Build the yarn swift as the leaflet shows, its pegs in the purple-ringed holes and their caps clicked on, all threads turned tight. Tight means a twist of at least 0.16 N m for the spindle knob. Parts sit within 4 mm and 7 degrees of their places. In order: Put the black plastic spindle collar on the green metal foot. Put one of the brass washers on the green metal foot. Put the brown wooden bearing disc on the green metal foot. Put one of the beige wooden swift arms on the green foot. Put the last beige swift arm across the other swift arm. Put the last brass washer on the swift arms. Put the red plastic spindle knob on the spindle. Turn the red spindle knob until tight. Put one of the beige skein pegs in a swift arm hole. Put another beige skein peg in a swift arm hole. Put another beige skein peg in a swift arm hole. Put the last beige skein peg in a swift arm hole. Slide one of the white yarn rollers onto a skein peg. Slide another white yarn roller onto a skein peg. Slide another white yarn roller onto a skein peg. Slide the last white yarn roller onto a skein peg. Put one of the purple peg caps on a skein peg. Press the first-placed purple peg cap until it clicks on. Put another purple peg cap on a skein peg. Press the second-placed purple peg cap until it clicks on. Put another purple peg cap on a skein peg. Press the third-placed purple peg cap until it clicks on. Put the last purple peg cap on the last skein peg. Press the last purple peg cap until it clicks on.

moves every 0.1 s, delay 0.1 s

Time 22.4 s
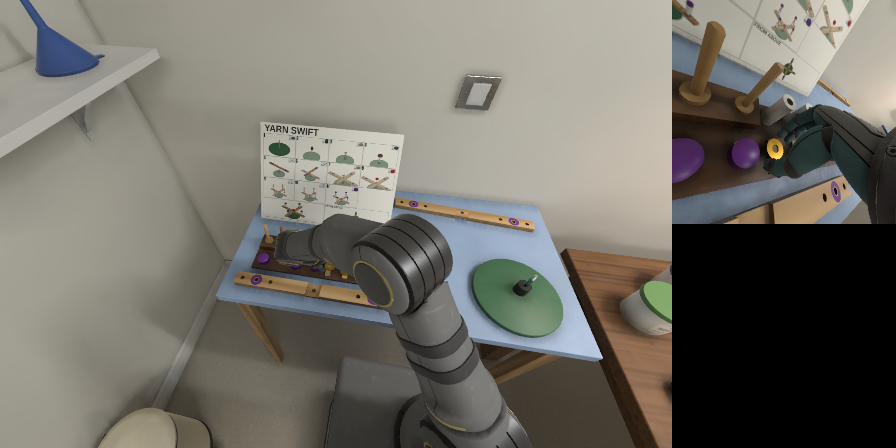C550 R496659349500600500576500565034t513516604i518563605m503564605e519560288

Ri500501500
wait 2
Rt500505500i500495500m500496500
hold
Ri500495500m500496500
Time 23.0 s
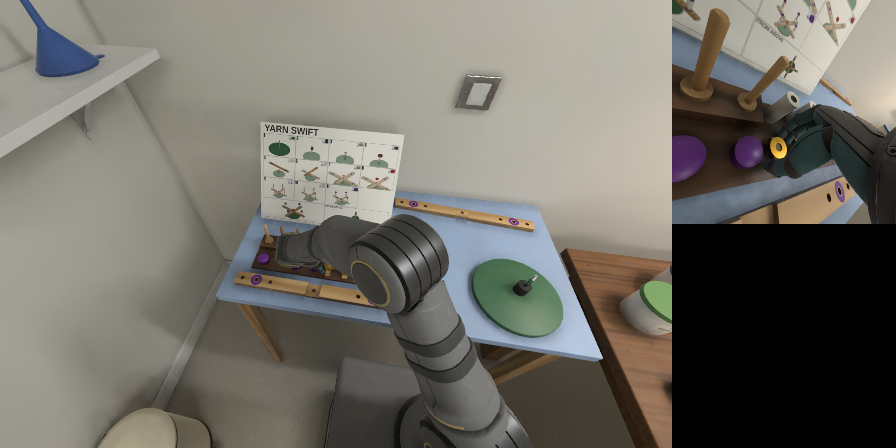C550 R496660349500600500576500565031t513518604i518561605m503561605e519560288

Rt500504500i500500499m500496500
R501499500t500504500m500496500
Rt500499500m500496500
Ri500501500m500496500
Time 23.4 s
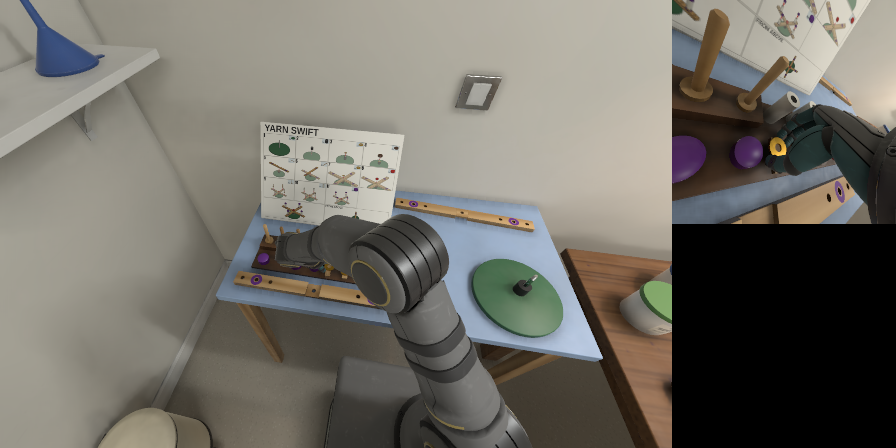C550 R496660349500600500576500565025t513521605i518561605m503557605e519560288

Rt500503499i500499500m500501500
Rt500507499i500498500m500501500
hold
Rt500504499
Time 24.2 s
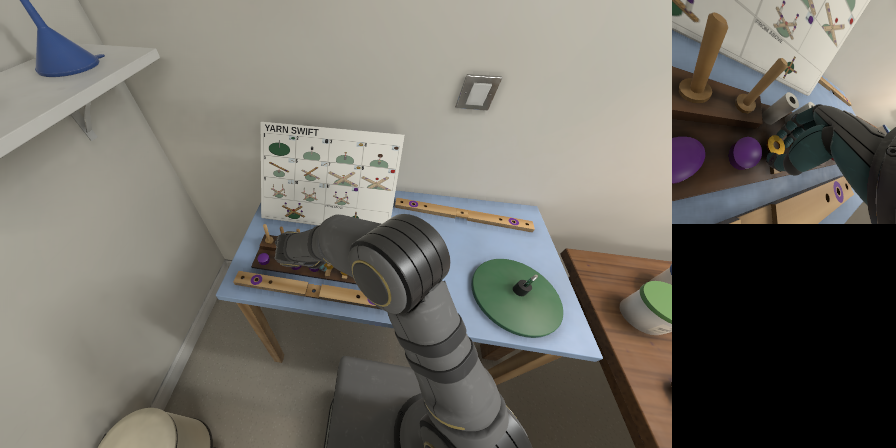C550 R497658349500600500576500565022t513524604i518560605m503556605e519559287

R522456504500504500500t499501500
R538455507500507500500t500502500m500499500
R551461508500509500500i500498500
R561471509500510500500
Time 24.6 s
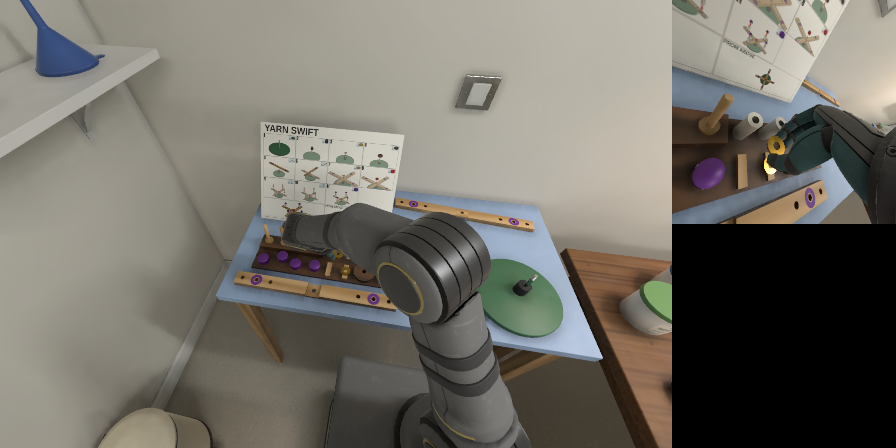C550 R505645350500600500579500561022t513524604i518560605m503556605e525554283

R566480508500511500500t500503500
R569486506500512500500m500498499
R570489503500513500500i500498499
R571491500500514500500t501503499i500497499
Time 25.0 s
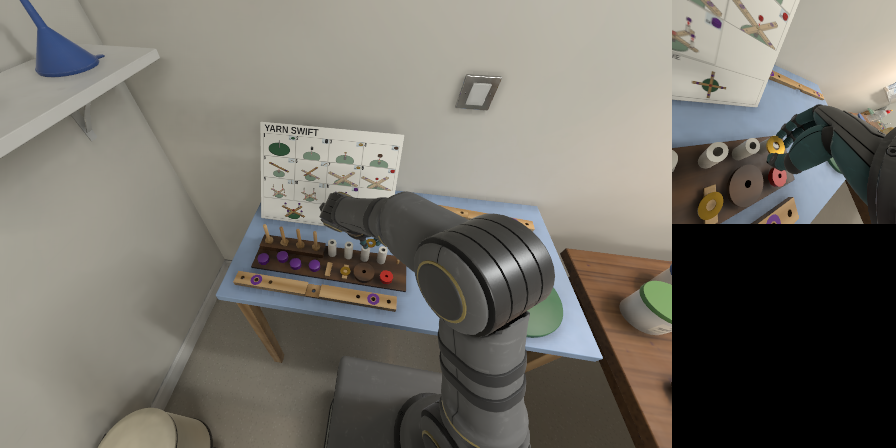C550 R527638353500600500587500550021t513524605i518560605m503556605e533549278

R570491498500515500500t501504499
R570491496499515499500
R569491494500515499500
R569492490500515499500
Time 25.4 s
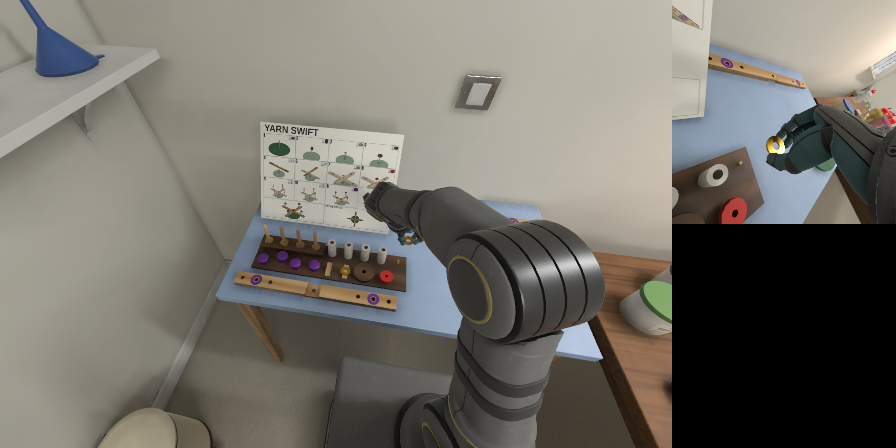C550 R551635352500600500594500534020t513524604i518559605m503555605e539547276

R569492488500516500500
R569491485500515500500
R568491483500515500500
R567491480500514500500
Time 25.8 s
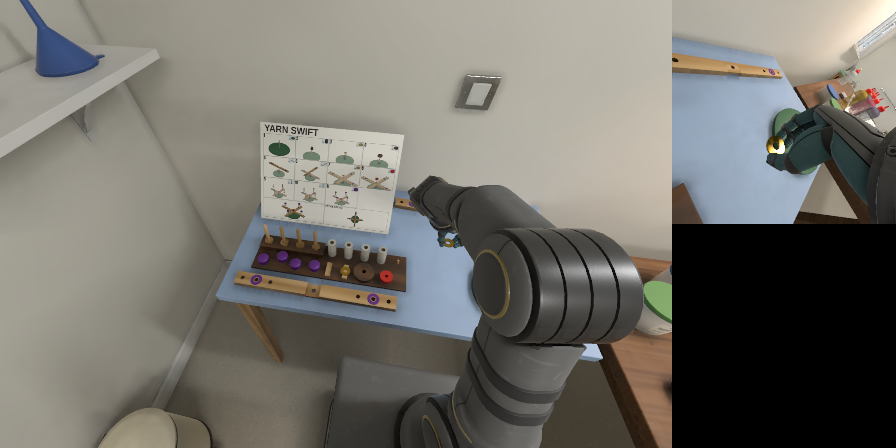C550 R575632348500600500599500516020t513524604i518559605m503555605e544546274

R566491478500513500500
R565492476500512499500
R564493474500511499500
R560494473500510499500
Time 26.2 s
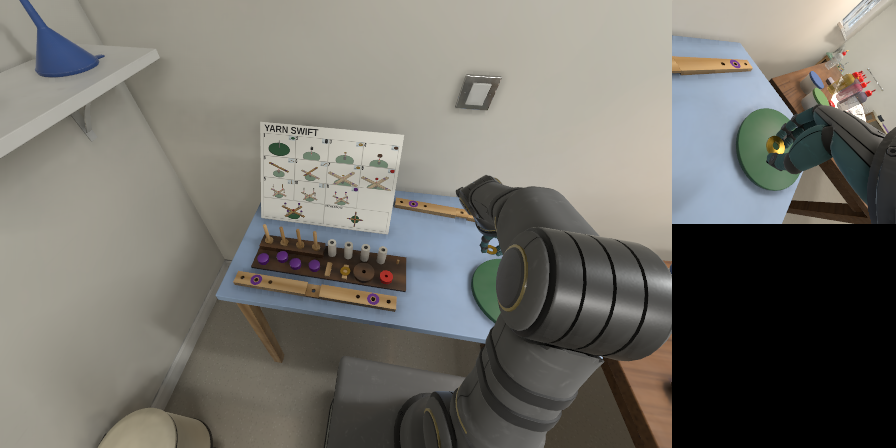C550 R600629339500600500600500499020t513524604i518559605m503555605e549545272

R554496474500508500500
R544498477500506500500
R533501482
R523503487
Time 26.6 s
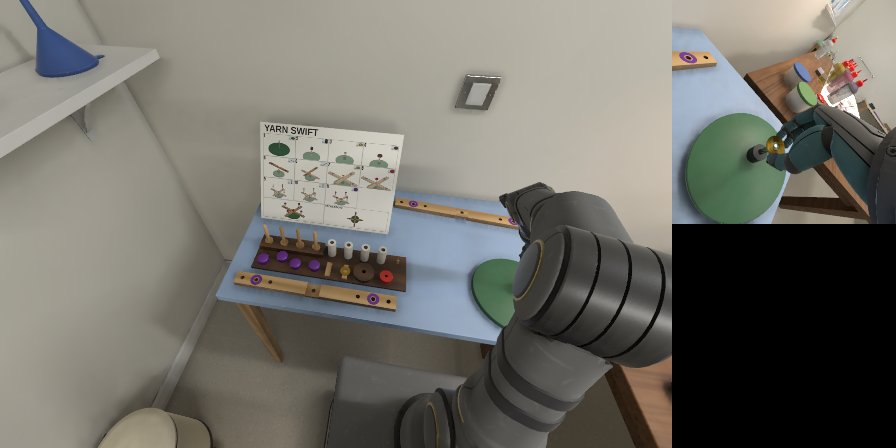C549 R616630333499600500599501490020t513524604i518559605m503555605e551547275

R514505493
R508505496
hold
R501502500
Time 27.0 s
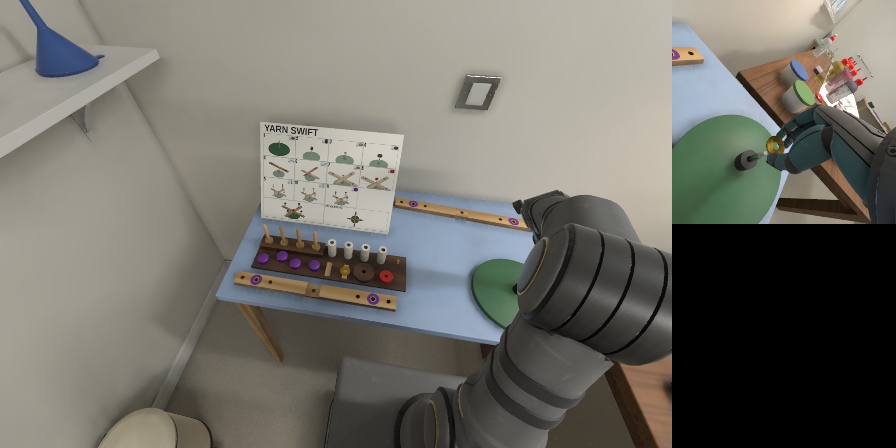C549 R620632331500600500599500489020t513524604i518559605m503555605e552547276

hold
hold
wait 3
R500508498502500501500
R500517496505500502500
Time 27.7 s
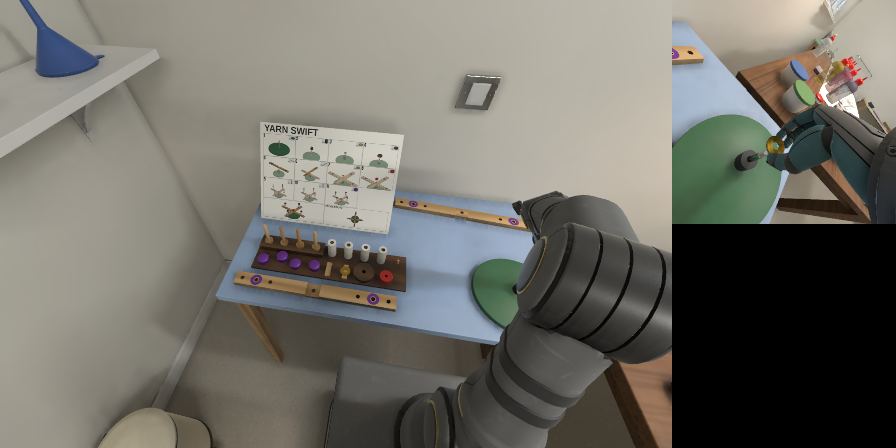C549 R620632331500600500599500490020t513524604i518559605m503555605e552547276

R500526496
R500529497
R500531499
R500530500
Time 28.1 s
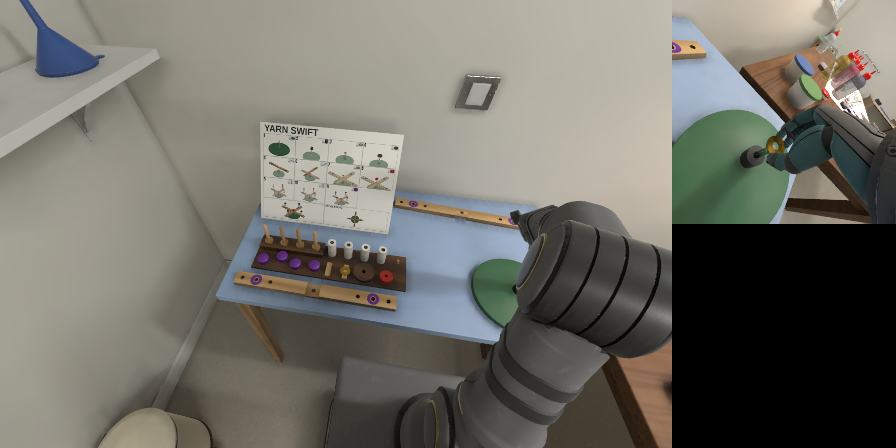C549 R620639330498600505599502490020t513524604i518559605m503555605e553548278

R500525500
R500519500
R500511500
hold
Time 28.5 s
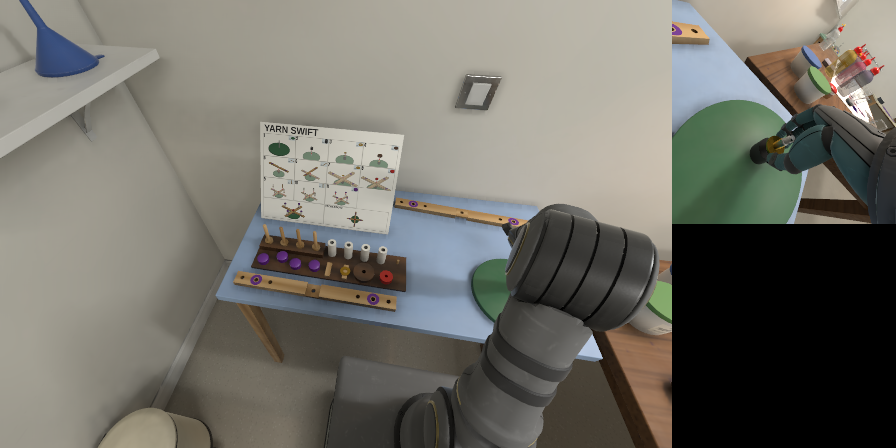C549 R620649330498600505599502490020t513524604i518559605m503555605e554551284

hold
hold
R501499500t500503499m500499500
R501498500t500501500i500499500m500499500
R501496500t500499500i500501500m500501500
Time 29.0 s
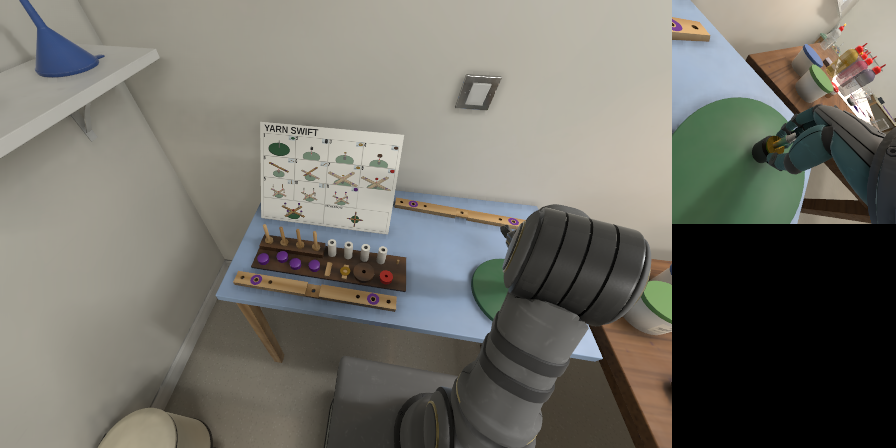C549 R620650330498600505599502490021t513524604i518559605m503555605e554551284

R500494500t500499500i500502500m500502500
R500487501t500498500i500502500m500503500
R500479501t500496500i500504500m500505500
R500473500t500490500i500509500m500510500
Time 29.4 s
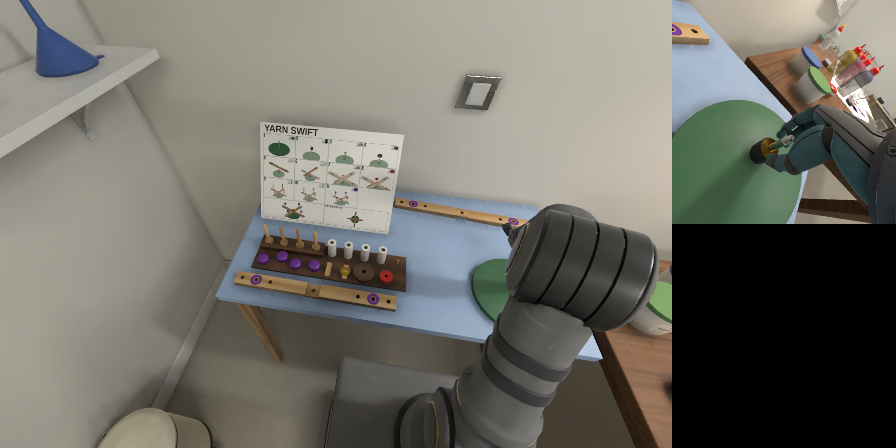C549 R620646330498600505599502490026t513522605i518562605m503558605e554550281

R499470500t500485500i500514500m500514500
R495468503t500482500i500518500m500517500
R488469507500498500500t500486500i499512500
R471479514500496500500i499505500
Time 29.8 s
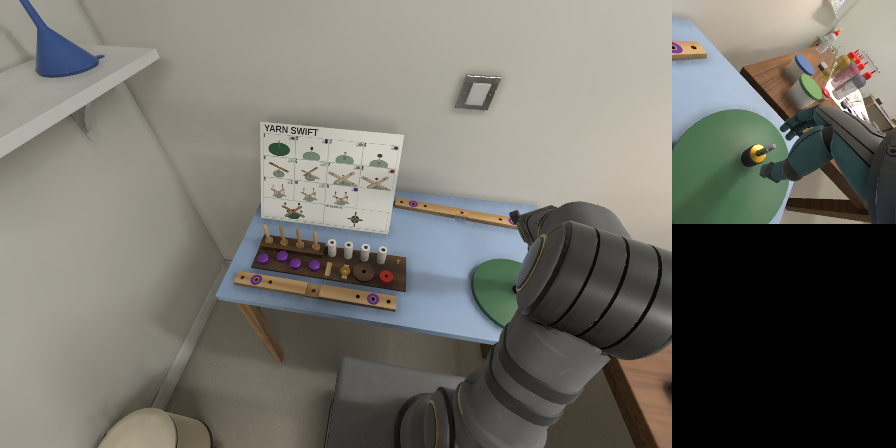C549 R618635331498600505599502490061t513504605i518580605m503575605e552547275

R454491520499493500500i500498500
R441501524499491500500
R437505524499489499500
R435507522499488499500
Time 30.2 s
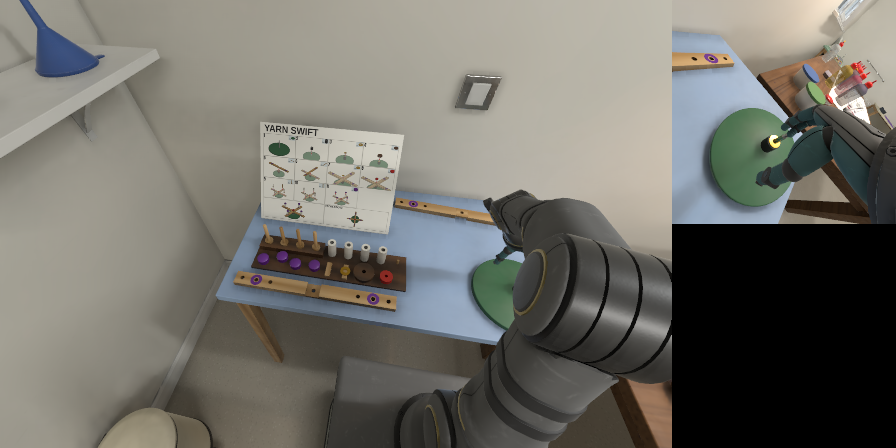C549 R603633337498600504600502498065t513500605i518578605m503578605e549546272

R435508520499487500500
R434508518499487500500
R434508516499486500500
R433508513499486500500
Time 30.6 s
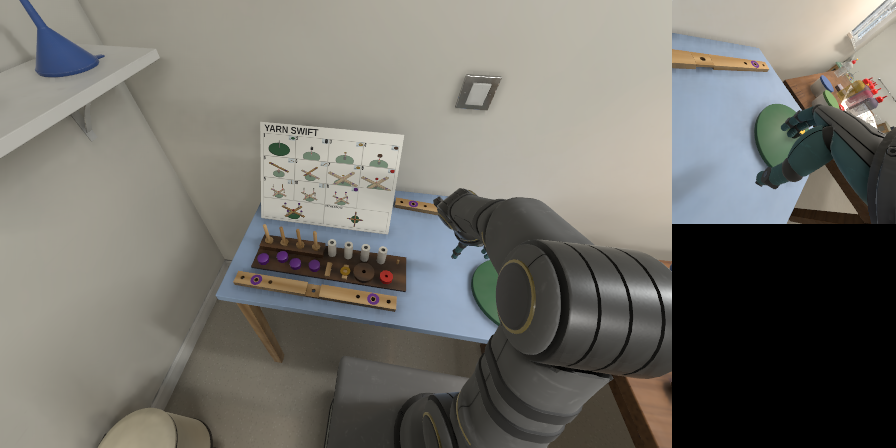C550 R578634342499600503599501517065t513500605i518578605m503578605e545544269

R433508511499486500500
R432508509499486500500
R432508506499486500500
R432509504499487500500
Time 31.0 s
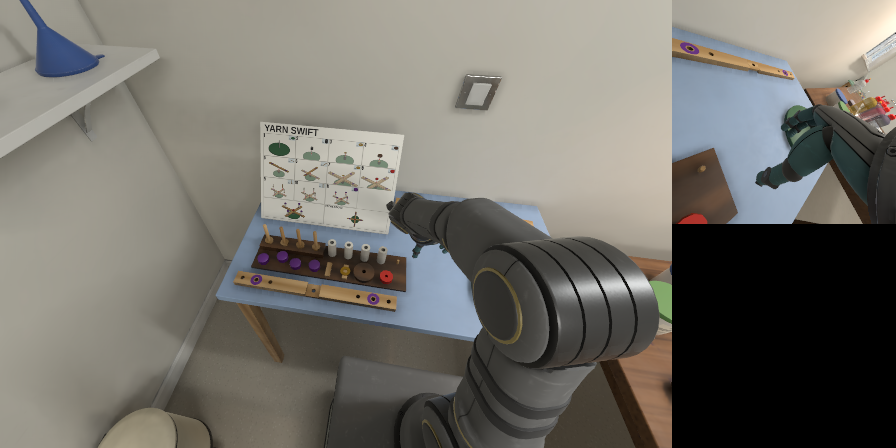C550 R554637346499600501594500533065t513500605i518578605m503578605e541545271

R433510502499488500500
R435514500499489500500
R440519497499490500500
R450524497500492500500
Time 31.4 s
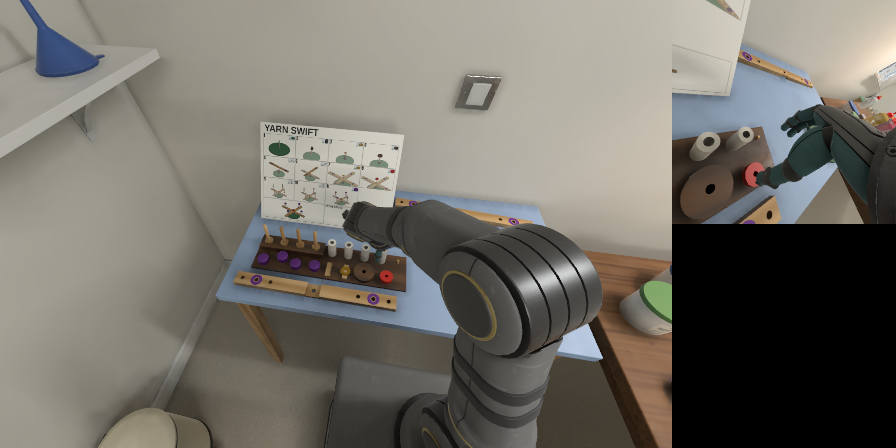C550 R534641346500600500590500544065t513500605i518578605m503578605e537546274

R463526497500494500500
R477525498500496500500
R488522498
R496516499
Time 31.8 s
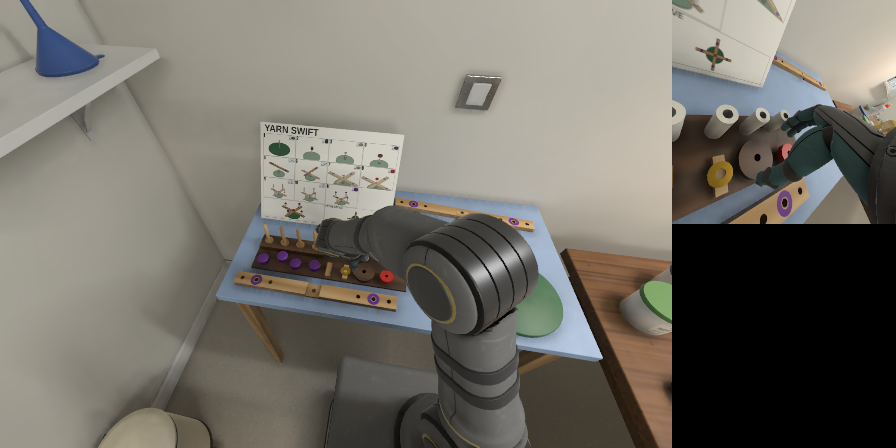C550 R521651345501600500586499550065t513500605i518578605m503578605e530550280

R500510500
R501505501
hold
R501501500
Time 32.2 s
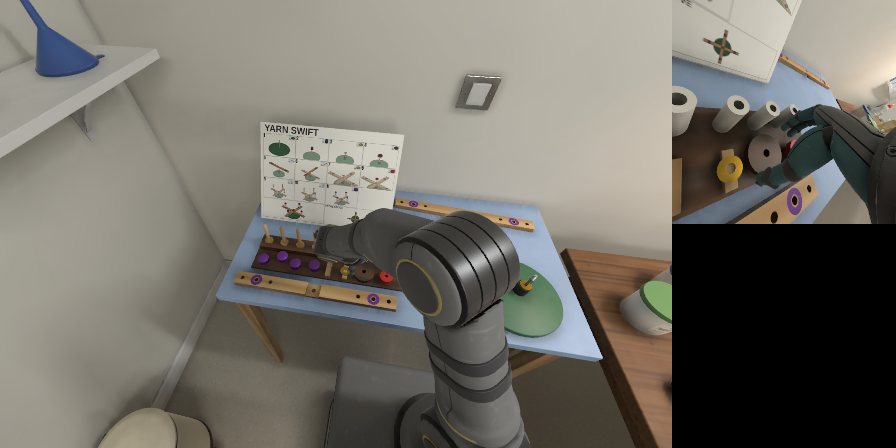C550 R520653345500600500586500550065t513500605i518578605m503578605e529551281

R501500500
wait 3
R501508500e501503507
R501516500
R501520500
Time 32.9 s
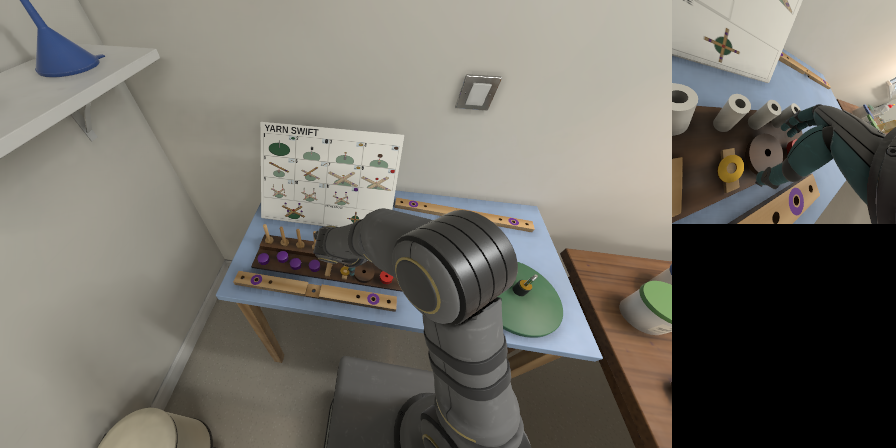C550 R520656345500600500586500550065t513500605i518578605m503578605e529552283

R501517500
R501510500
hold
hold
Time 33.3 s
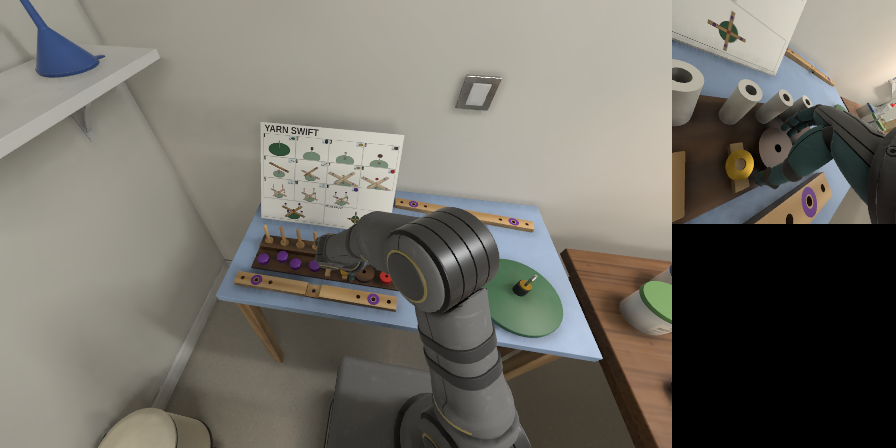C550 R521660344500600500586500550065t513500605i518578605m503578605e528554286

hold
Rt500502500i500496500m500497500
Rt500504500i500494500m500495500
Rt500504500i500494500m500495500
Rt500504500i500494500m500495500
Rt500504500i500494500m500495500
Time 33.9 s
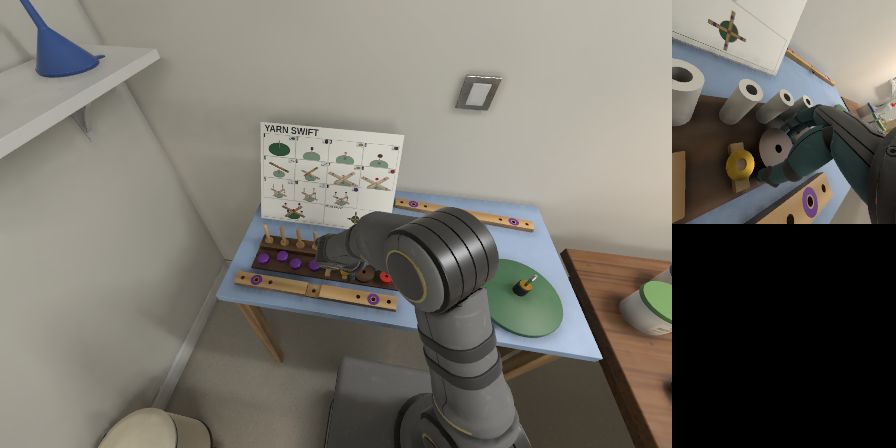C550 R521661344500600500586500551056t513504605i518572605m503573605e528554286

Rt500504500i500495500m500495500
Rt500499500i499500500m500495500
Ri500501500m500498500
Rt500506500i500497500
Rt500513500i500493500m500499500
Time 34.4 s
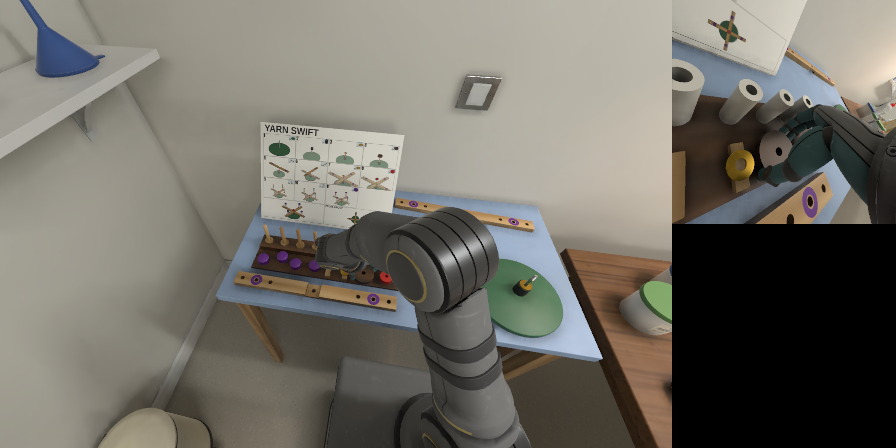C550 R521661344500600500586500551053t513503605i518569605m503568605e528554286

R501498500t500517499i500490499m500497499
R501488500t500514499m500496499
R502475501t501514499i499490499m500494499
R508458502500502500500
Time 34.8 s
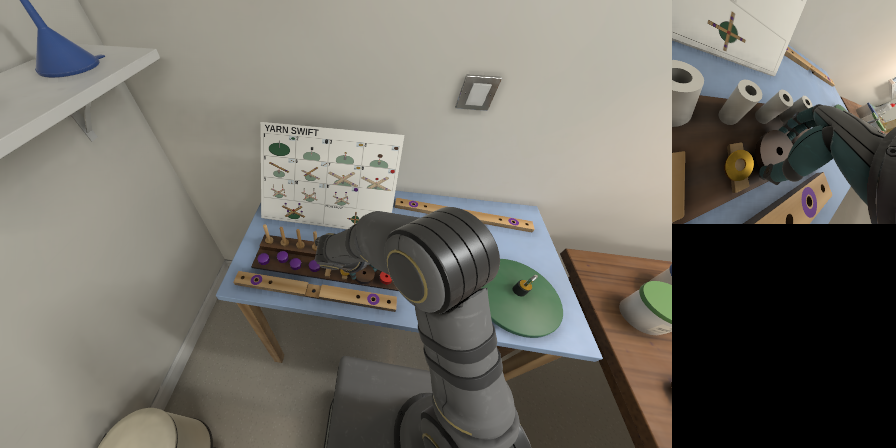C550 R521658345500600500586500551049t513507605i518568605m503569605e529553284

R517448502500504500500
R530446503500506500500
R541450503500508500500
R552458503499510500500
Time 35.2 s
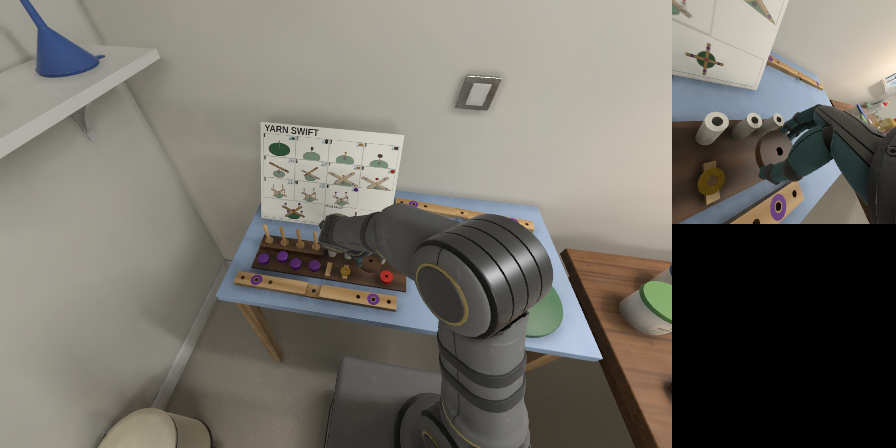C550 R525644345500600500588500547048t513507605i518567605m503568605e534548277

R559465503499511500500
R563474502500512500500
R566480500500513500500
R567486497500514500500
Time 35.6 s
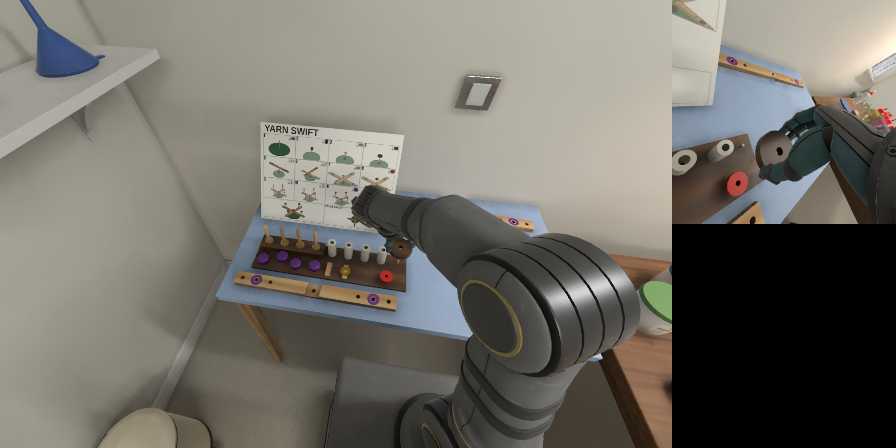C550 R544631346500600500593500536048t513507605i518567605m503568605e540544269

R568489495500514500500
R568492493500514500500
R568493491500514499500
R567493488500513499500
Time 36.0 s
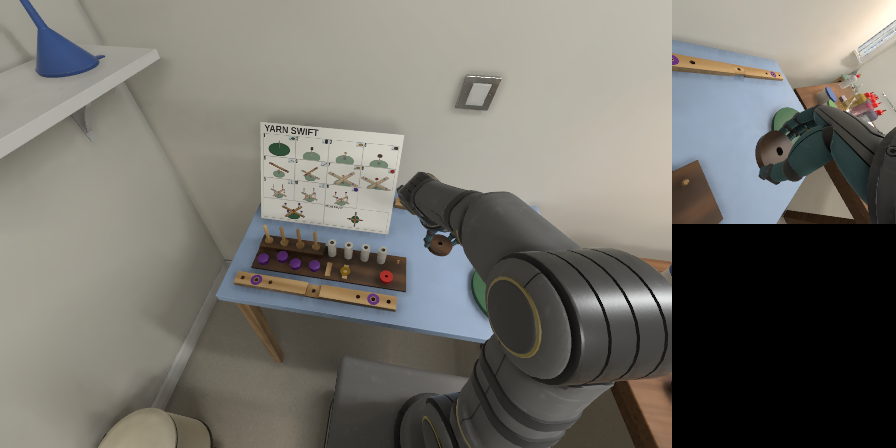C550 R570626345499600500598501518048t513507605i518567605m503568605e545544267

R567493486500513499500
R566493484500512500500
R565494482500512500500
R563494480500511500500
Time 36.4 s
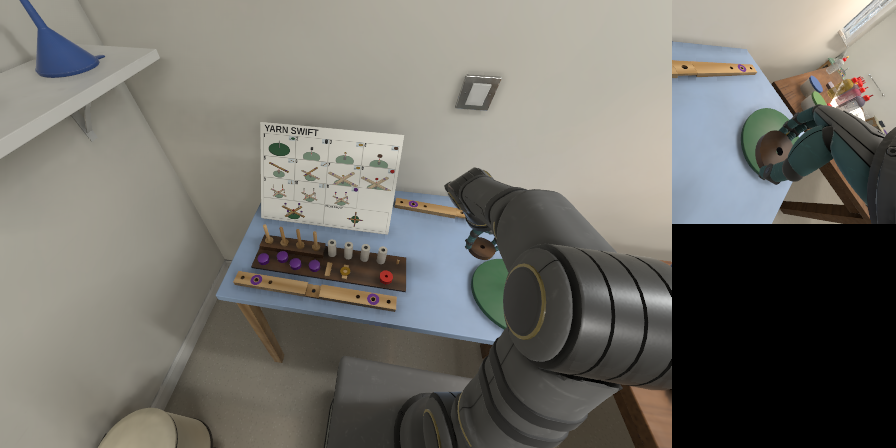C550 R593624340499600500600501503048t513507605i518567605m503568605e548544268

R559494479500509499500
R550495481500507499500
R541496484500505499500
R530497488
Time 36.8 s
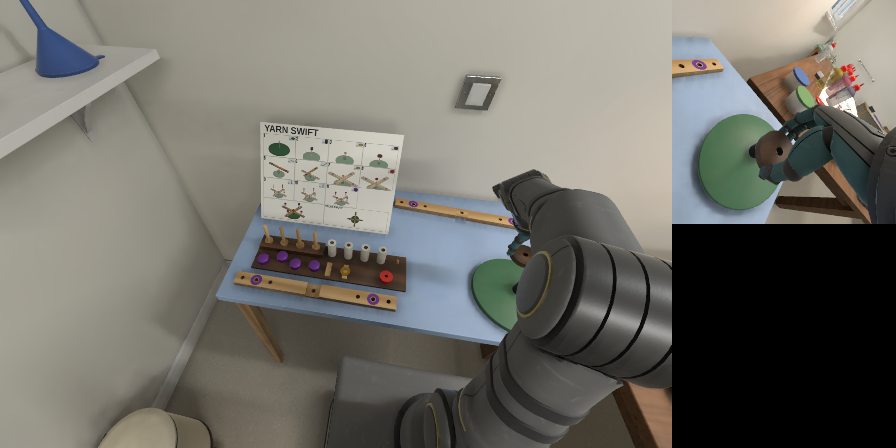C549 R610624336500600500600500492048t513507605i518567605m503568605e550546272

R522498491
R514498494
R509499496
hold
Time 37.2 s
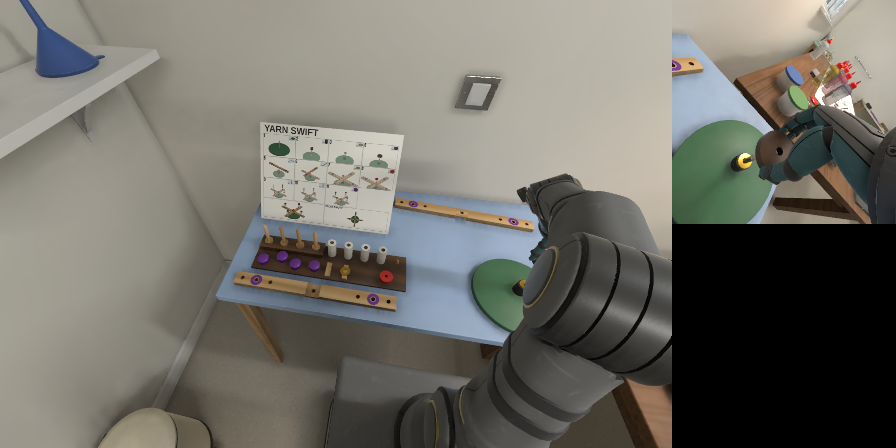C549 R620623332500600500599500489048t513507605i518567605m503568605e552546272

hold
hold
hold
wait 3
R501509501
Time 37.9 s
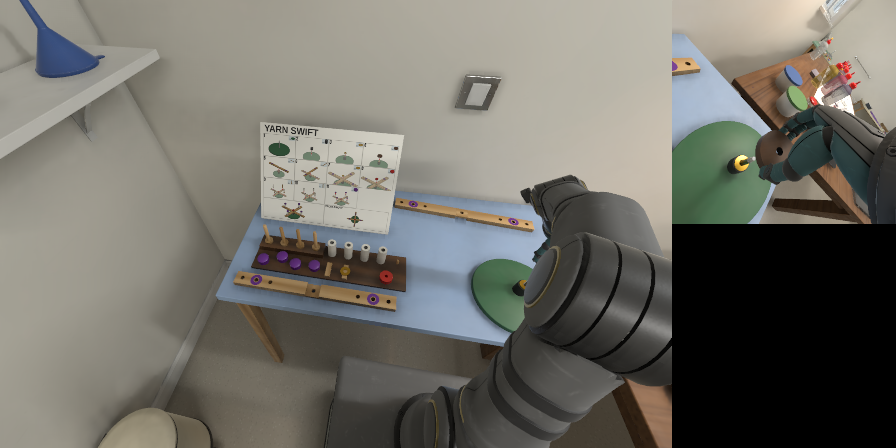C549 R620623331500600500599500489048t513507605i518567605m503568605e552546272

R501519501t500514499m501495499
R502528501501500499500
R501531501
R501532501
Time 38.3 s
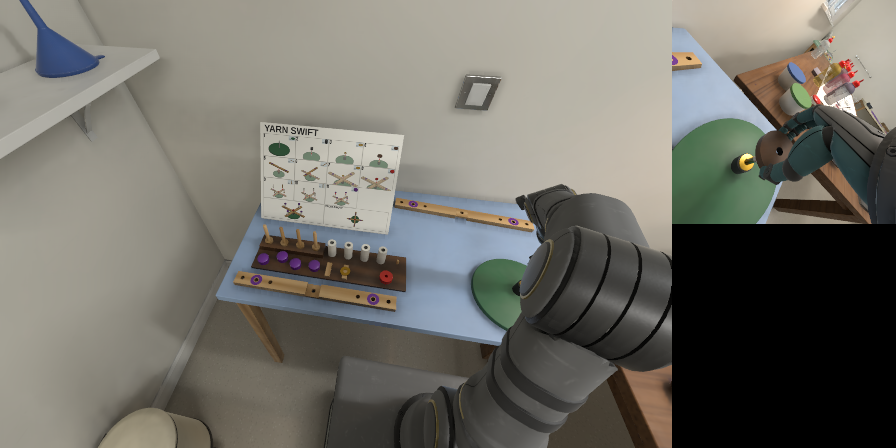C549 R621629332501600500599499489048t513507605i518567605m503568605e552547275

R501533501
R501533501
R501533500
R500528500
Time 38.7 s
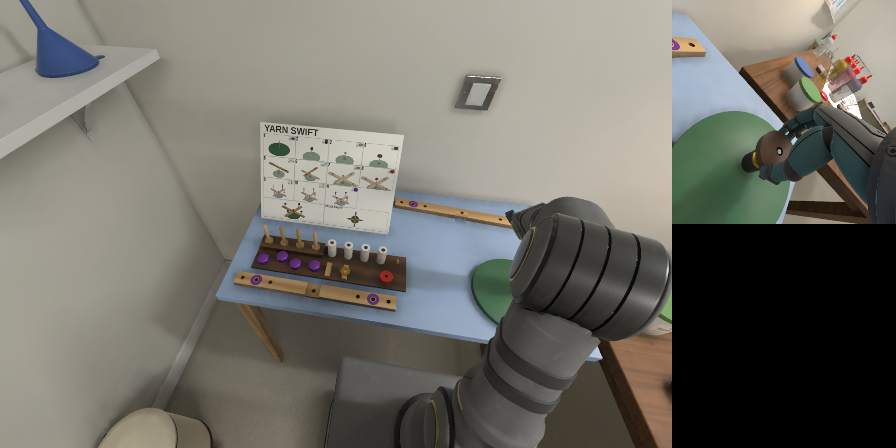C549 R621642332501600501599499489048t513507605i518567605m503568605e554550282

R500522500
hold
R500506500
hold
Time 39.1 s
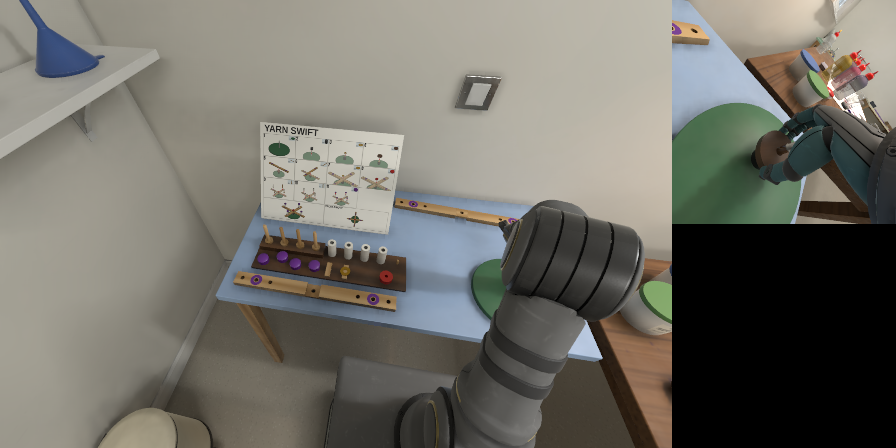C549 R621648332501600501599499489048t513507605i518567605m503568605e554552285

hold
hold
R501499500t500511499i500493499m501496499
R501498500t500504500i500498500m500499500
R501496500t500499500i500501500m500501500
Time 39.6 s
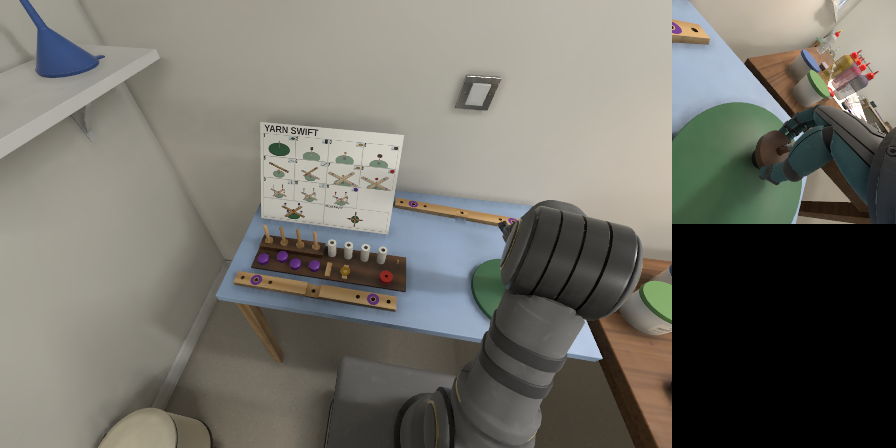C549 R621648332501600501599499489049t513506605i518567605m503568605e554552285

R500494500t500499500i500502500
R500487501t500498500i500502500m500502500
R500479501t500498500i500502500m500503500
R500472500t500495500i500507500m500507500
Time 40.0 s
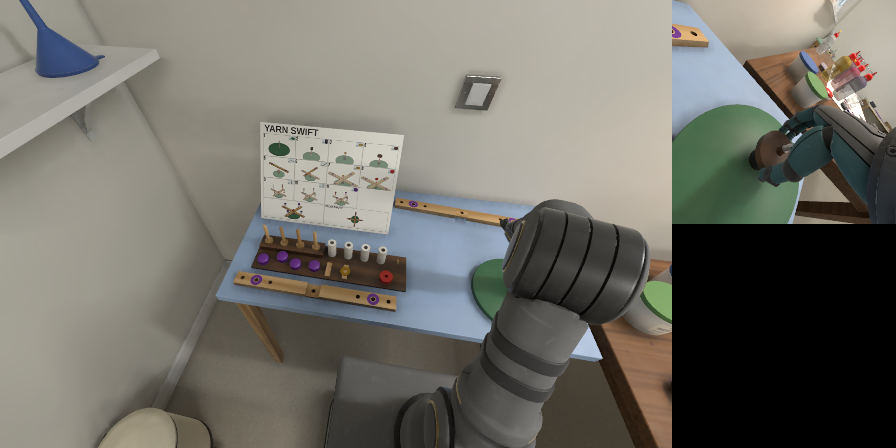C549 R621644332501600501599499489054t512504605i518570605m503571605e554551283

R498470501i500508500m500507500
R489471507499498501500t500498500
R477474514499495501500
R462484522500491500500
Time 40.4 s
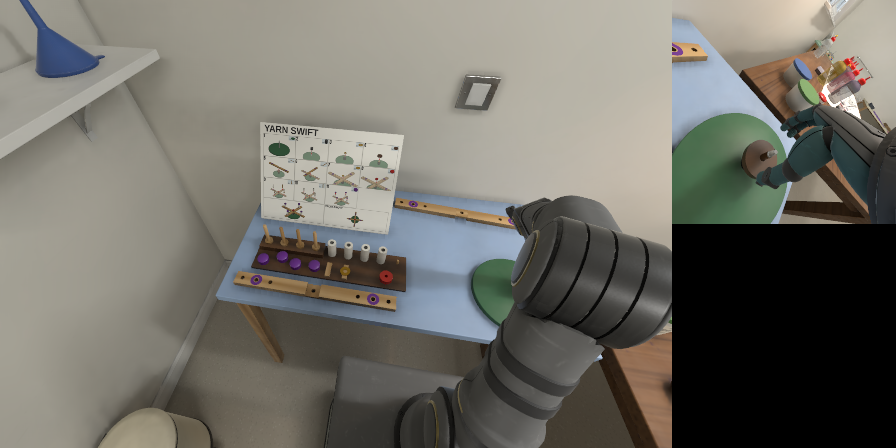C549 R618634334501600501600499492064t512501605i518578605m503577605e552548278

R450495526500487500500
R441504528500484500500
R437508528499481500500
R436509525500480500500
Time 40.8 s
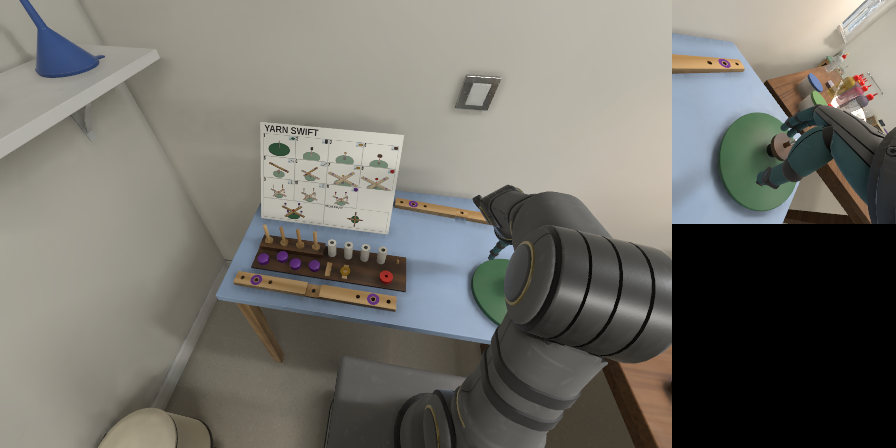C549 R602633342501600501600499506064t512501605i518578605m503578605e549547275

R436509523500478501500
R435509519500477501500
R435508516500477501500
R436508512500477500500
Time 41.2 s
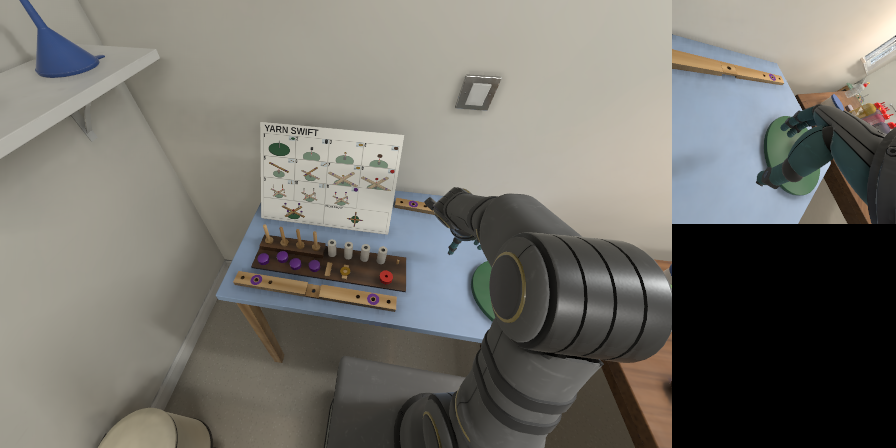C550 R579635347501600501594499533064t512501605i518578605m503578605e546545272

R437508509500477500500
R438508506500476501500
R438508503499476501500
R438508500499476501500
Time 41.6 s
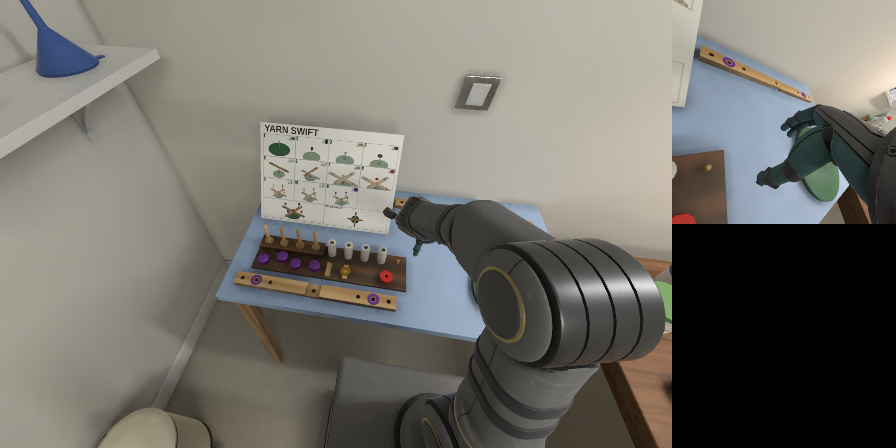C550 R557638350501600501581499558064t512501605i518578605m503578605e543544270

R438508497500476500500
R437508494500476501500
R437508491500477501500
R436508487500477501500
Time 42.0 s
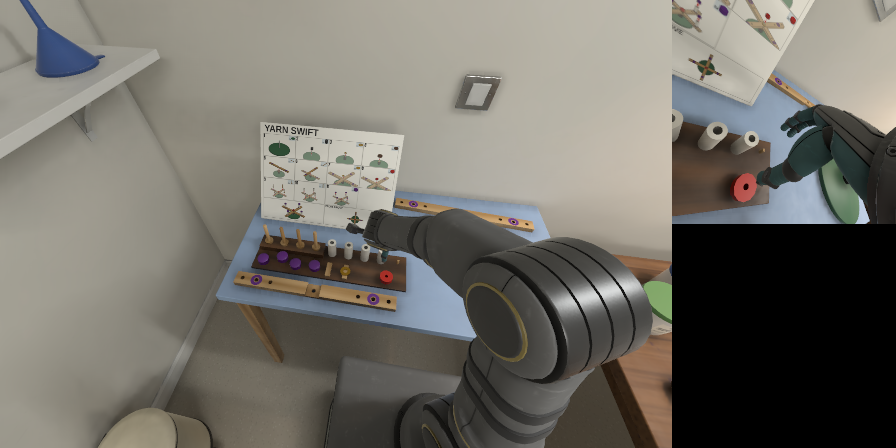C550 R532641349500600500559499581064t512501605i518578605m503578605e540544269

R435508485500477500500
R435509481499478500500
R436510478499480501500
R439511476499482501500
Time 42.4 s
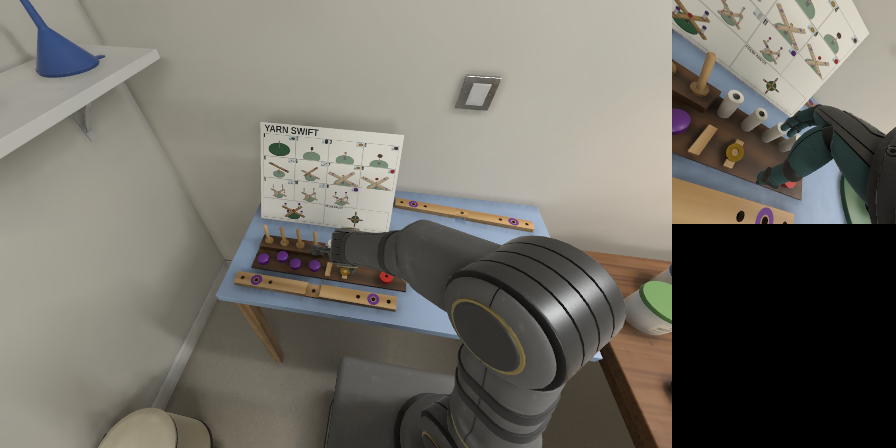C550 R513644343501600500538500592064t512501605i518578605m503578605e537544269

R442512475500484501500
R450514476500487500500
R459516479500490500500
R471516485500494501500
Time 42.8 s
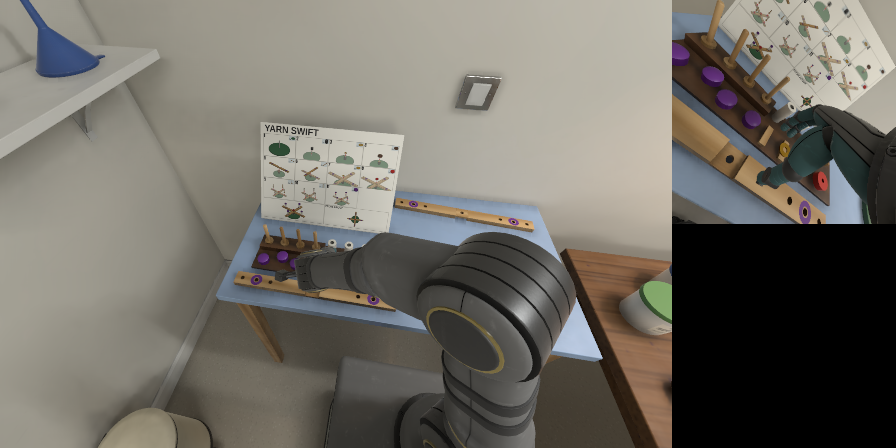C550 R491649334501600500520500598064t512501605i518578605m503578605e530546271

R481515490500497501500
R491513495
R497510498
R500506500
